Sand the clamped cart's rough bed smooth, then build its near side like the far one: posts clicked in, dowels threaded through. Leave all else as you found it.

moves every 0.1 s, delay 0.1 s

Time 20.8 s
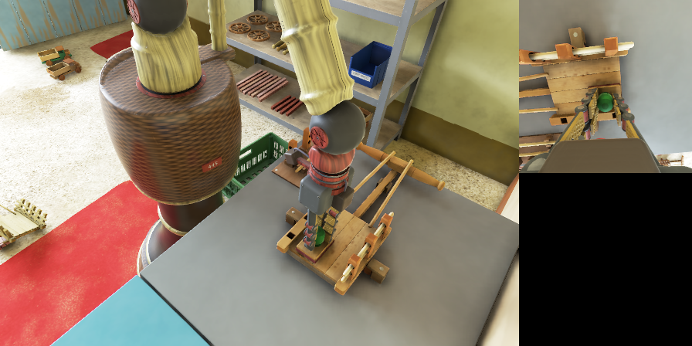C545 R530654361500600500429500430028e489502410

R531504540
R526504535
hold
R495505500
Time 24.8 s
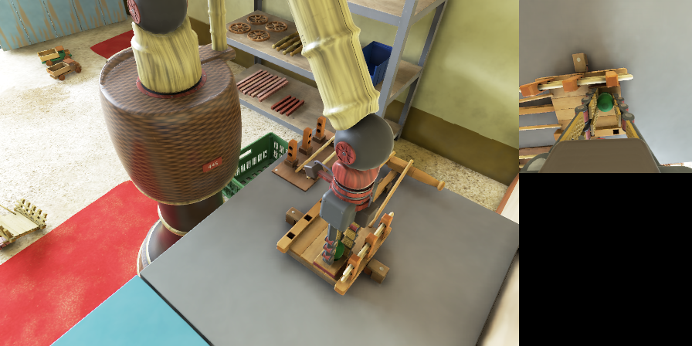C545 R538654352500600500429500430028e493507407

R528505538
R531505541
R526505536
hold
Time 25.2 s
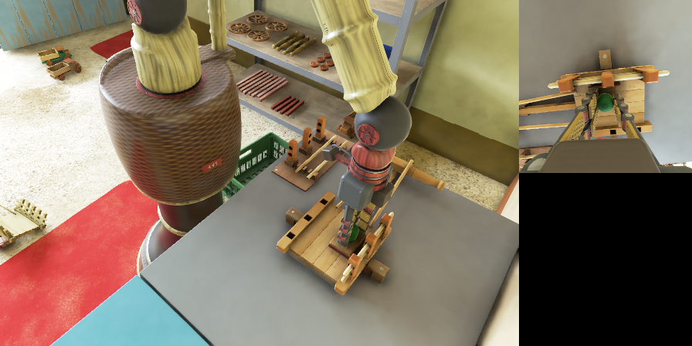C545 R548654364500600500429500429028e498506412

R496505500
R479505480
R466505465
R462505463
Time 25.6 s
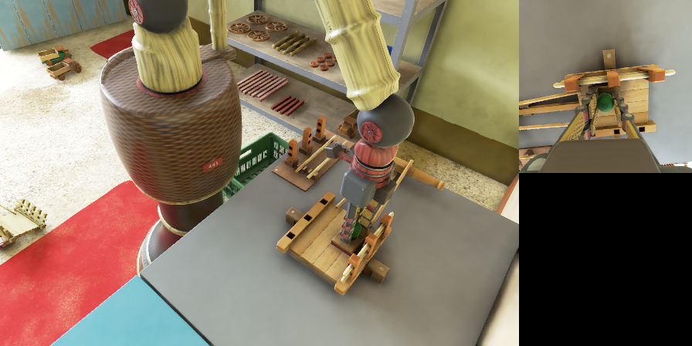C545 R547654362500600500429500430028e498506413

R467505468
R481506485
R499506504
R515505523
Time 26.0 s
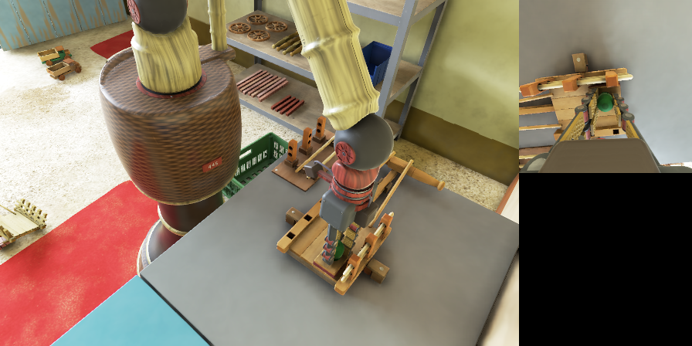C545 R538654352500600500429500430028e493507407

R528505537
R531505541
R526505536
hold
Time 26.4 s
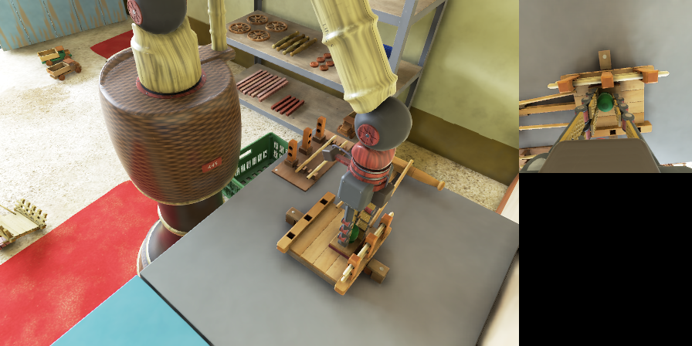C545 R548654363500600500429500429028e498506412

R496505501
R479505481
R465505465
R463505462
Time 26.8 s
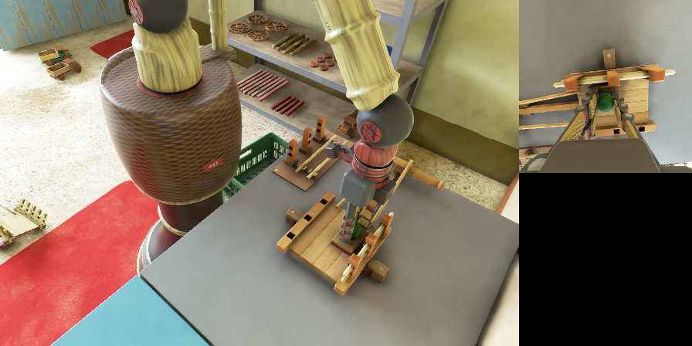C545 R547654362500600500429500430028e498506413

R468505469
hold
R499505504
R515505522
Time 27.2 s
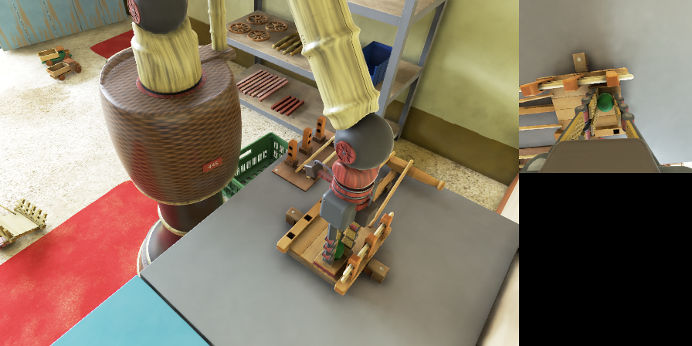C545 R538654352500600500429500430028e493507407

R528505537
R531505541
R526505536
hold
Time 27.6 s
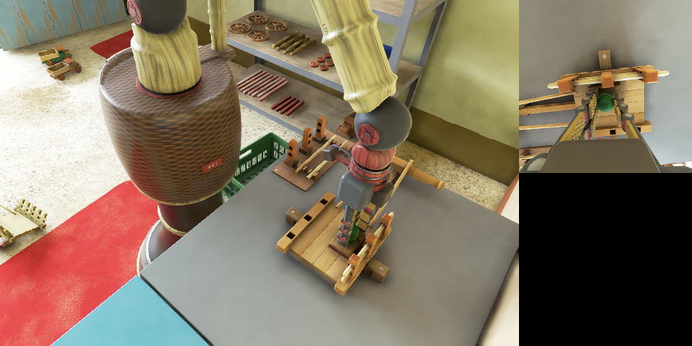C545 R548654364500600500429500429028e498506412

R496505500
R479505481
R466505466
R463505463
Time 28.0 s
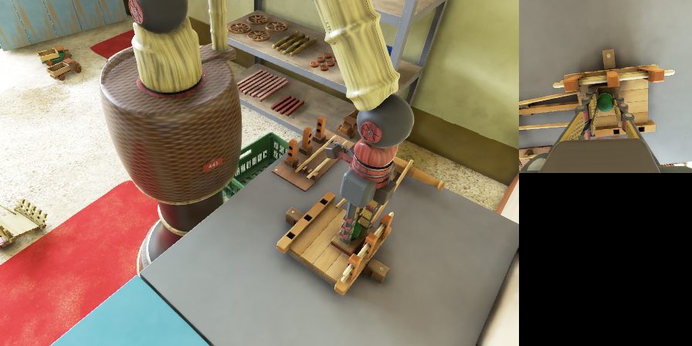C545 R547654362500600500429500430028e498506413

R467505468
R477505480
R488505491
hold
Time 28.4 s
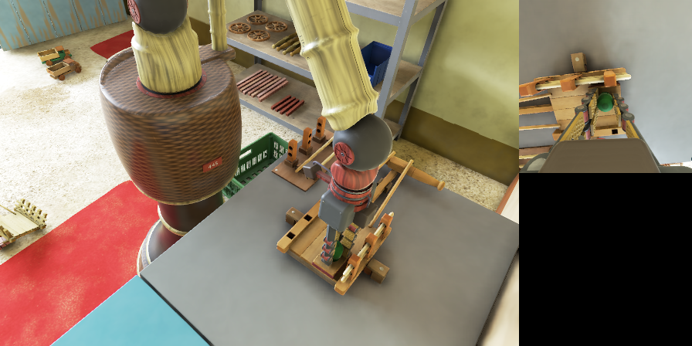C545 R536654351500600500429500430028e492507406

hold
R498495501
R498490501
R499474501500502499500
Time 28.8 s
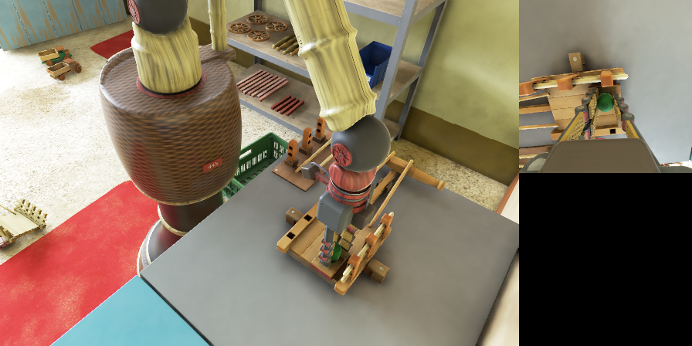C545 R536653350500600500429500430028e492507406

R500459502500503500500
R504445502500504500500
R509443504500505500500
R519445505500506500500
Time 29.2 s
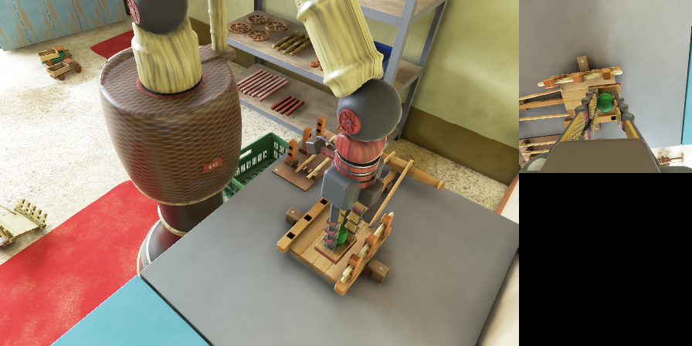C545 R537637351500600500426500433028e488499412

R528452507501506500500
R539463509501505500500
R546475512501505500500
R551487514500505500500
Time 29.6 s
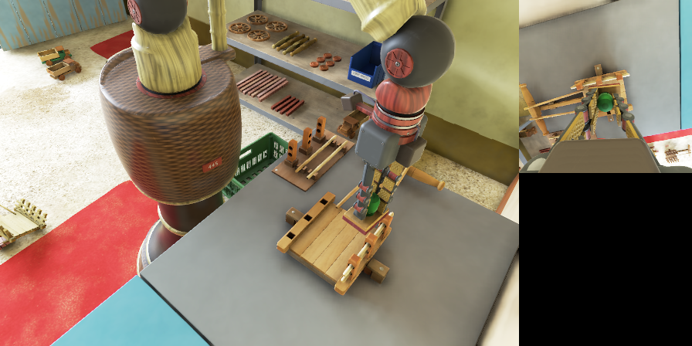C545 R550620354500600500421500439028e488494419

R554493515500506499500
R554498515500506499500
R554498515500505499500
R554498515500505499500
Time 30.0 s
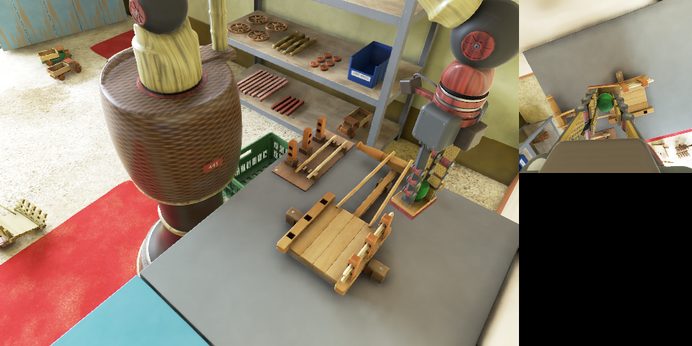C545 R572618360499600500416499445028e499498420

R554498515500505499500
R554498514500506499500
R553499514500505499500
R553501515500505499500
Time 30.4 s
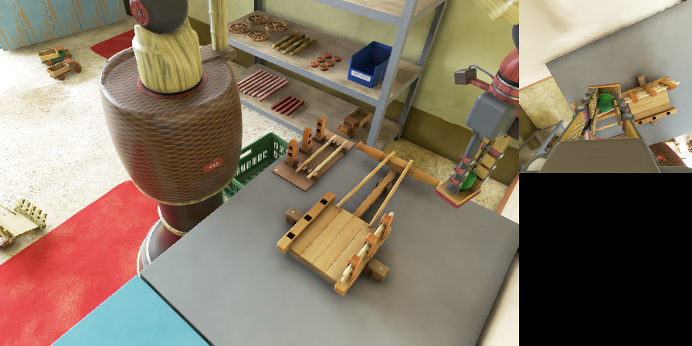C545 R595618366499600500412499452028e512507420

R552505515500505499500
R548517513500506499500
R541530511500506498500
R531543509500505498500
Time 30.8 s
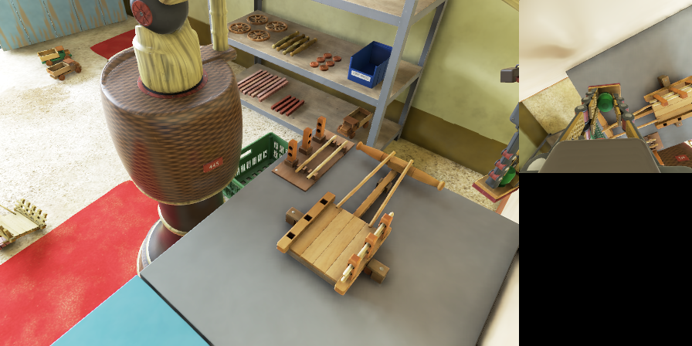C545 R616623371499600500409499459028e526521421

R522548506500505498500
R513553504500505499500
R507554503500506499500
R503550502500505499500
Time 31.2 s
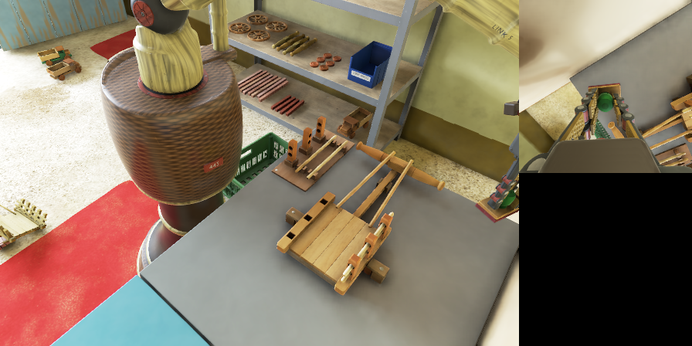C545 R625643373500600500406500465028e535538420

R500542500500504499500
R498529500
R497518500
R498509500
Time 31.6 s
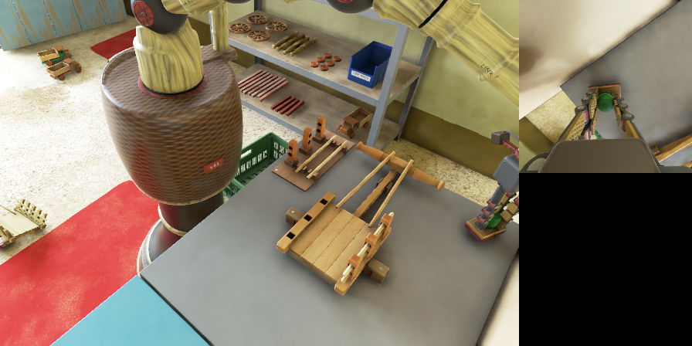C545 R626659374500600501405500470028e538549419

R498507500499500500517
hold
hold
hold
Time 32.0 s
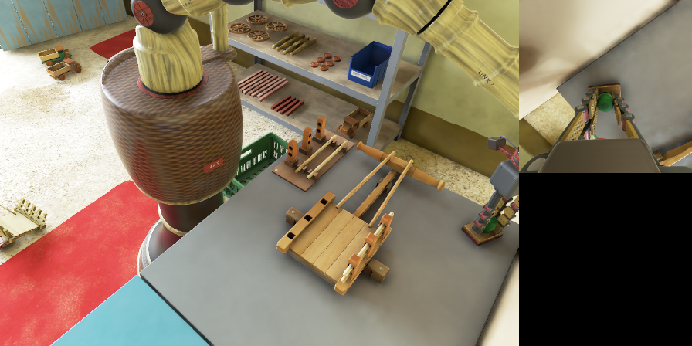C545 R626662374500600500405500470030e539552419

hold
hold
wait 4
R497498501
hold
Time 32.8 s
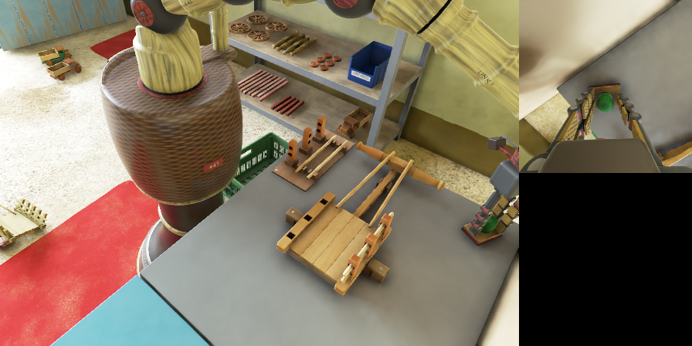C545 R626662373500600500405500470045e539552419

hold
hold
R498492501
R498484501
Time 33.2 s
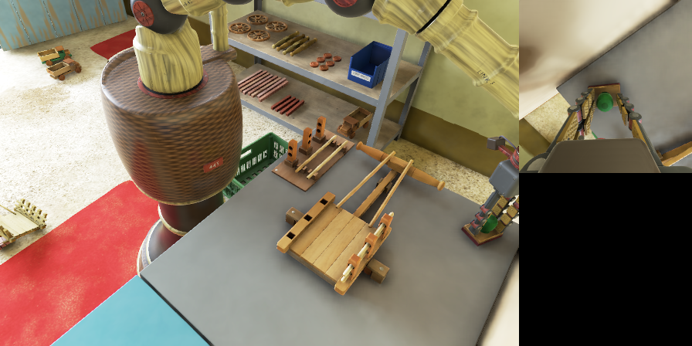C545 R626662374500600500405500470045e539551419

R498469501
R495458502500498500500
R489449507500496500500
R480450513501494500491
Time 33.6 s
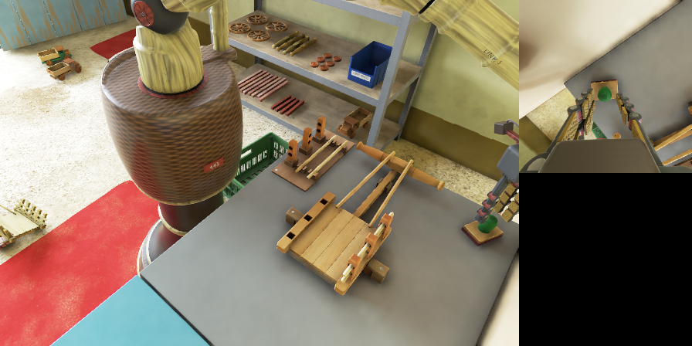C545 R625650374500600500405500468045e537544420

R470459521501493500500
R461471527500493500500
R456483532500493501500
R454491534500493501500
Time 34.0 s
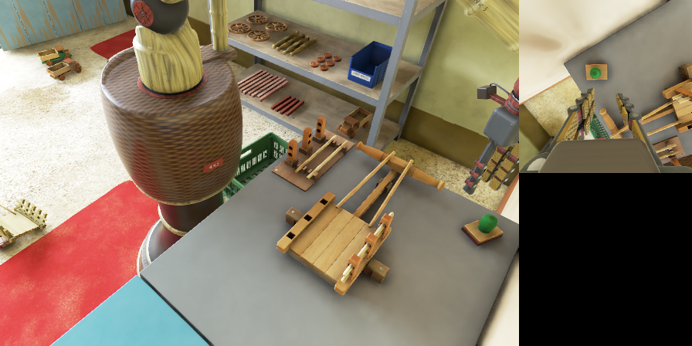C545 R613636383501600500409501460045e528523425

R453497534501493501500
R453499534501493501500
R453499534501494501500
R453498534500493501500
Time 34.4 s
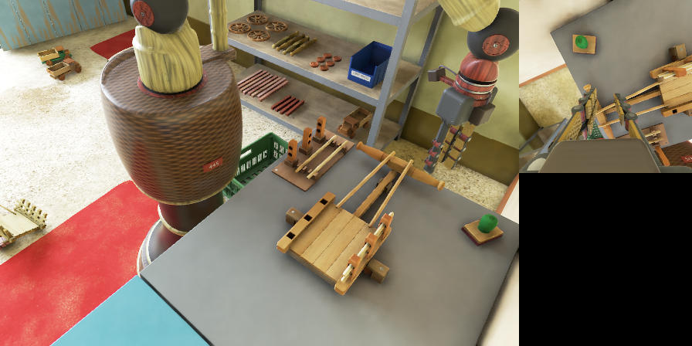C545 R595635396501600500413501451036e516507433

R453498534500493501500
R453498534500493501500
R453499534501494501500
R453499533501493501500
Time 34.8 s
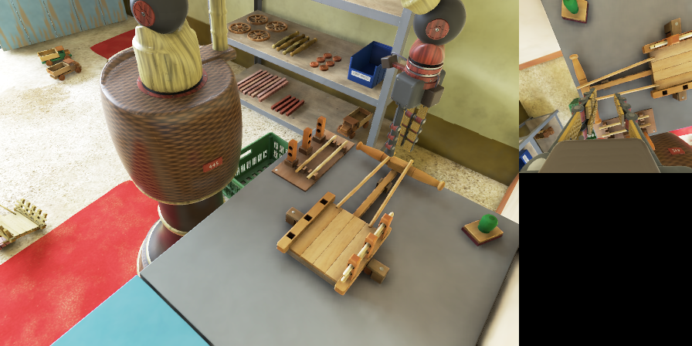C545 R577635410501600499418500443036e504496441

R453498533501493501500
R453498534501493501500
R453498534500494500500
R453499534500493500500
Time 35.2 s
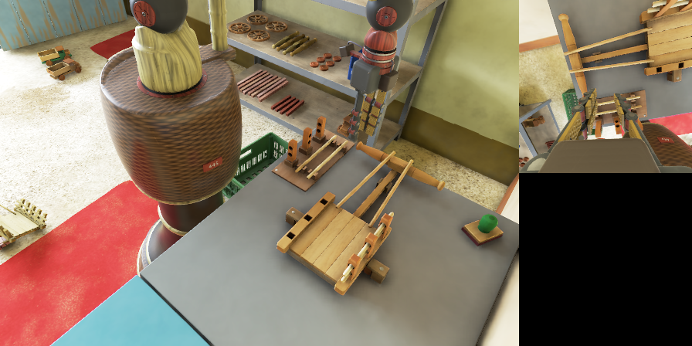C545 R558635424501600500424500435036e492488448

R453499534501493501500
R454501533501493501500
R459506529501494501500
R465512524500495501500
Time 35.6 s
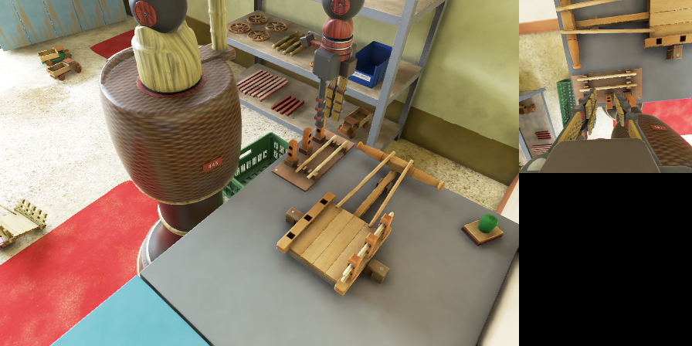C545 R540635437501600500430500428036e480483455

R479515515501497501500
R491514507501498500500
R498509501
hold
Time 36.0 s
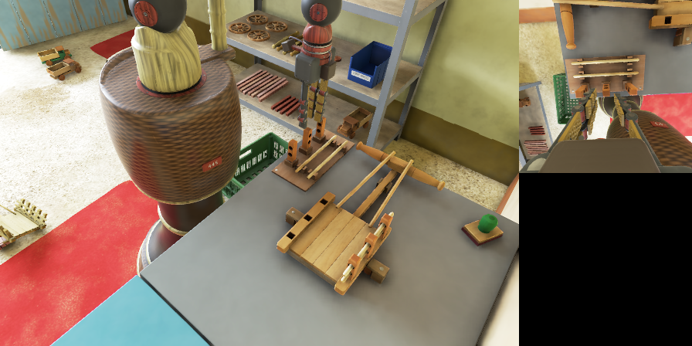C545 R533641443500600500434500425036e478483457

R498498500500500500500
hold
hold
R500504500
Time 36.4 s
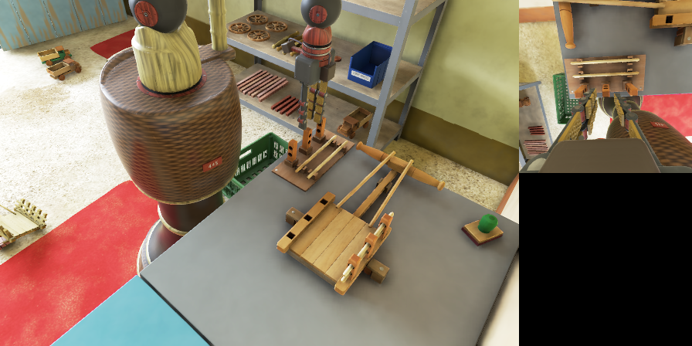C545 R533642442500600500434500425036e478483457

R500510499500500500492e516506496
R499518499e521510494
R499521499e523512494
R499520500
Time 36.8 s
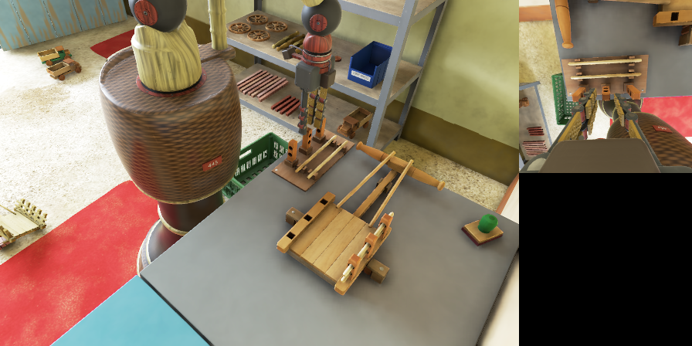C545 R533647442500600500434500425036e483485456

R499513500
R498506500
R498501500
hold
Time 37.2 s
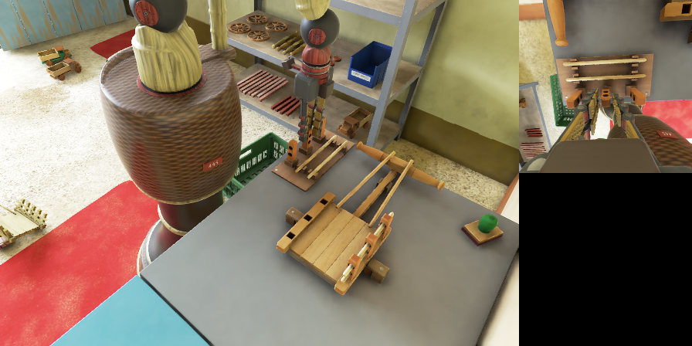C545 R533652442500600500434500425028e488489454

R499498500500500500472
hold
hold
R498499501
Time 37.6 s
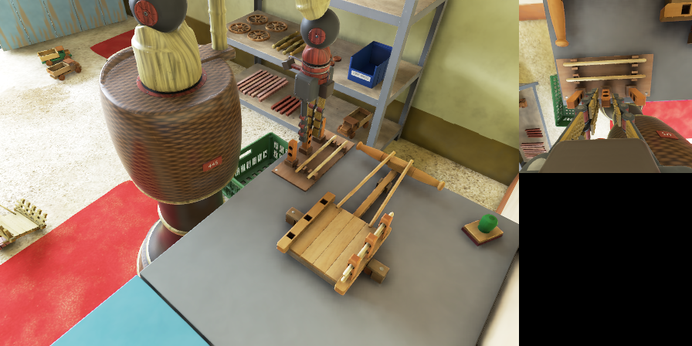C545 R533652442500600500434500425028e488489454

hold
hold
R499498500
hold
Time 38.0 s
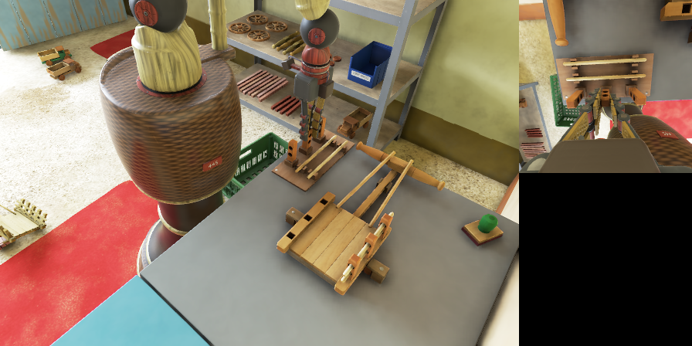C545 R533652442500600500434500425016e488489454

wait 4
R499499500
hold
hold
hold
R499492500
R499486500
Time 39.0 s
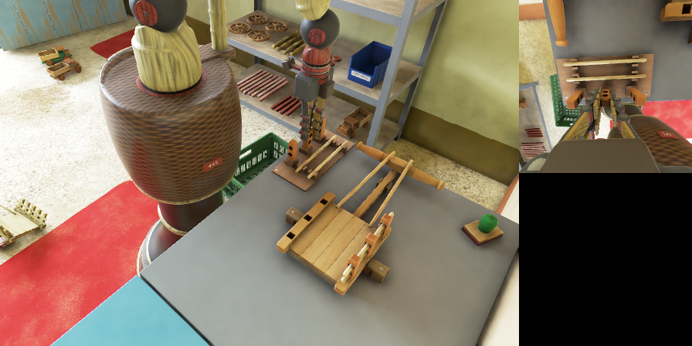C545 R533652442500600500434500425016e489489454

R499479500499497500500
R498477499499493500500
R499475496500488500500
R500475492500484500500
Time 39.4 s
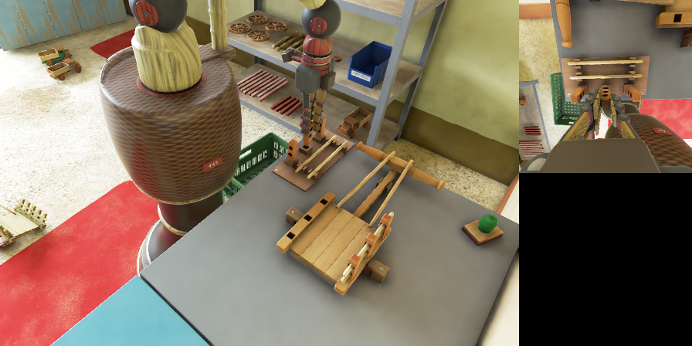C545 R533646442500600499437500422016e483485456

R501477486500481500500
R501479481500480500500
R500484477500480501500
R501487475499480500500
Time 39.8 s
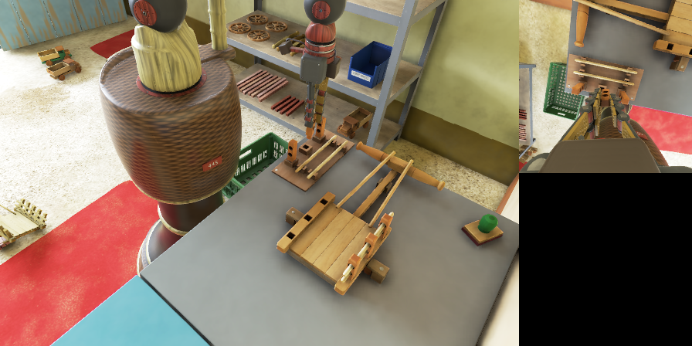C545 R534637437500600500458500409016e477482456

R501491473499480500500
R501494473499480500500
R501496473499480500500
R502497473499480500500
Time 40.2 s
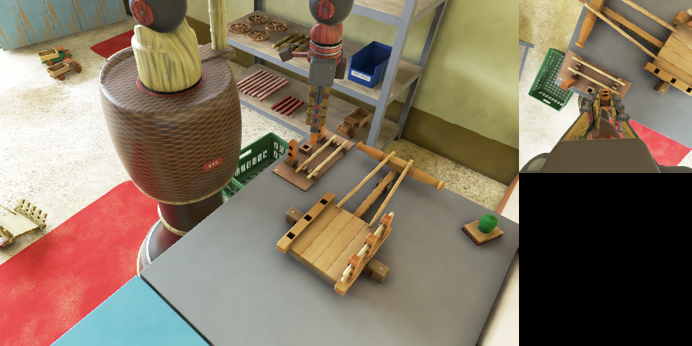C545 R535633426500600500485500401016e476481452

R502497472499480500500
R501498472499480500500
R501498472499480500500
R501498473499480500500
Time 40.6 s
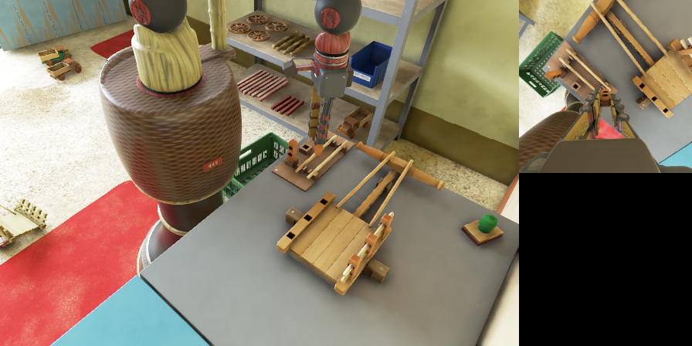C545 R536633415500600500513500401016e478482448

R501498473500480500500
R501499473500480500500
R501499472499480500500
R501500472499480500500
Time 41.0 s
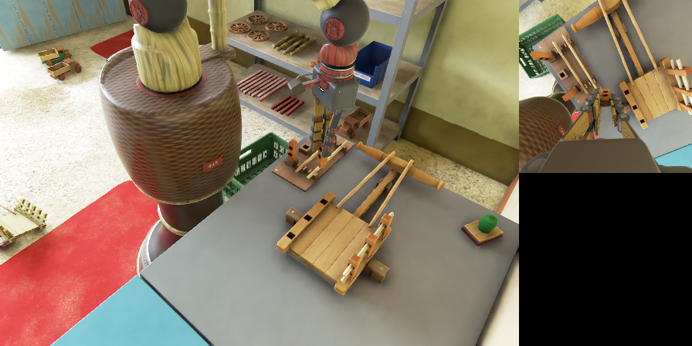C545 R537633404500600501540501408016e480484442

R501501473499480500500
R501504474499481500500
R501508478499482500500
R500511483499484499500
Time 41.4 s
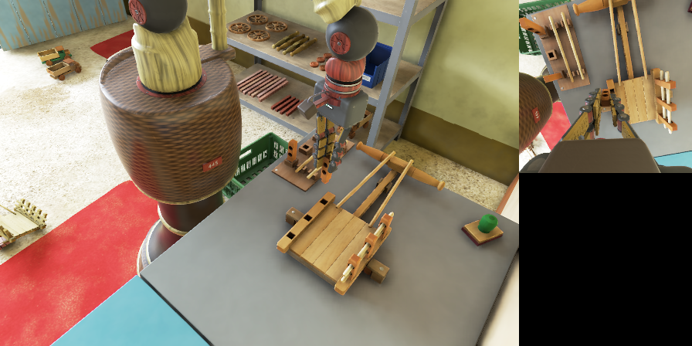C545 R538634393499600500564501423016e482487436

R499513492500489500500
R499512497
R499507500
R498502501499500499500
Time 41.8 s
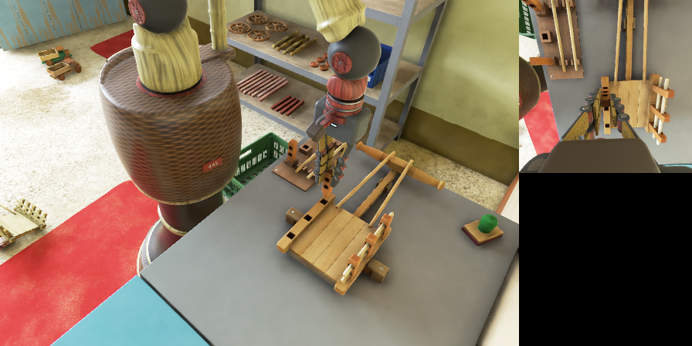C545 R538640388499600500575501434016e486490432

hold
hold
hold
R498502499501500500500
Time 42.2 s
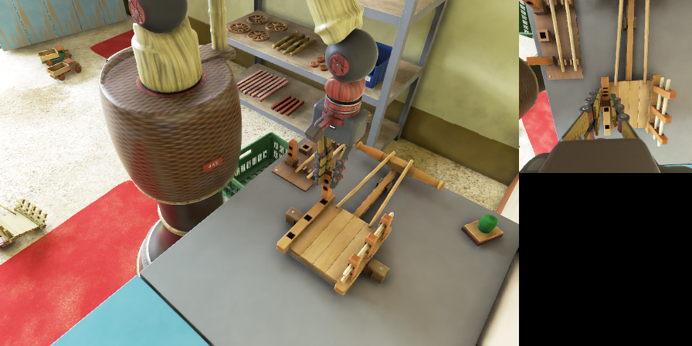C545 R538640388500600499575500434016e486490432

R497506499
R496508499
R497507500
R498507500
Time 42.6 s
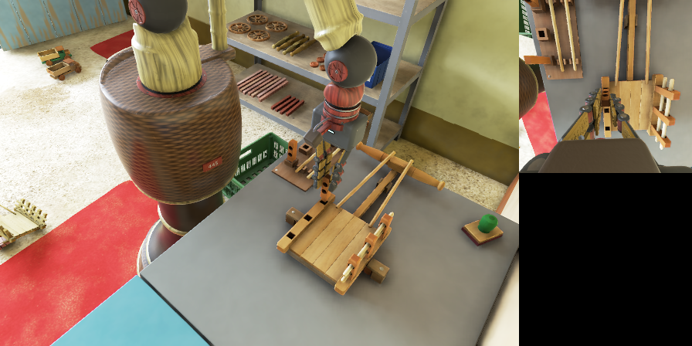C545 R537643388500600501575500434016e487491430

R499507501
R499507500
R499505500
R499503500
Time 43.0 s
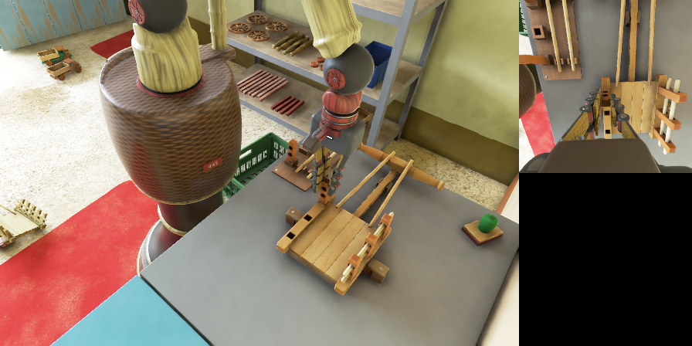C545 R537646388500600500575500434016e488493429

hold
hold
R498504501
R498508501
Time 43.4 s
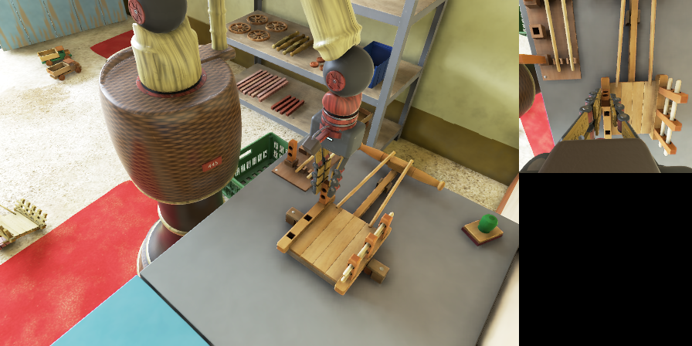C545 R537647388500600500575500434016e489494429

R497511501
R497513501
R497514502
hold
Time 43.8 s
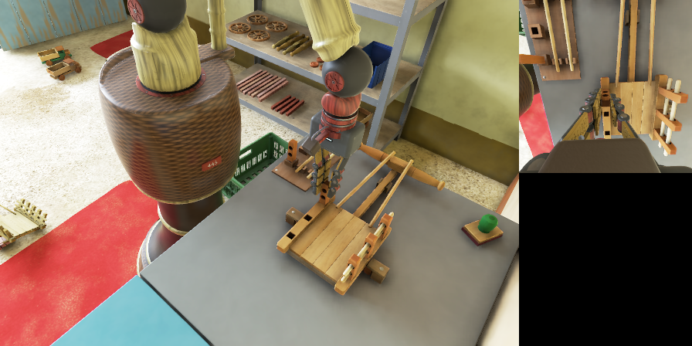C545 R537647388500600500575500434016e489494428

hold
R497509502
R497505501
R498501501
R498498501
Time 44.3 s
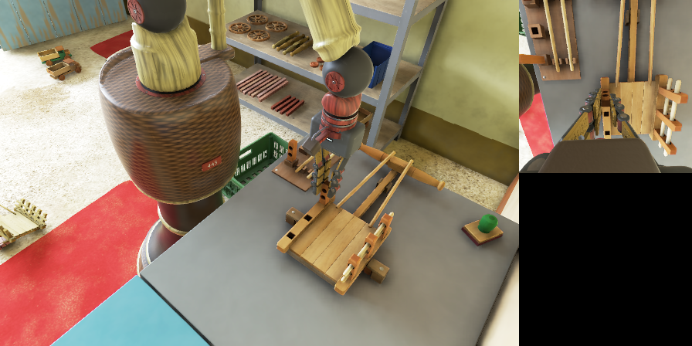C545 R537647388500600500575500434016e489494428

R498497501
hold
hold
R498498501500500500511
